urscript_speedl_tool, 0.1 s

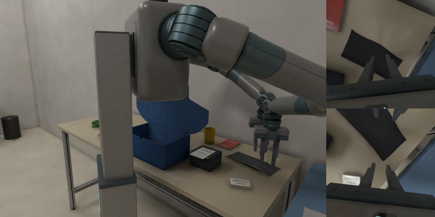R 466 453 885, 1 100 0, 96 -1 -26, 36. L 499 454 1034, -1 100 -1, 96 0 -27, 36. Base. Camera 528, 0 23 97, 100 0 0

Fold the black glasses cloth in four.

speedl(in_tool([0.017, 0.020, 0.031, -0.01, 0.04, 0.62]), a=5) # right
rq_move(183) # right
speedl(in_tool([-0.046, 0.095, 0.031, 0.01, -0.04, 0.62]), a=5) # left
rq_move(184) # left
set_base([0.000, 0.000, 0.00])
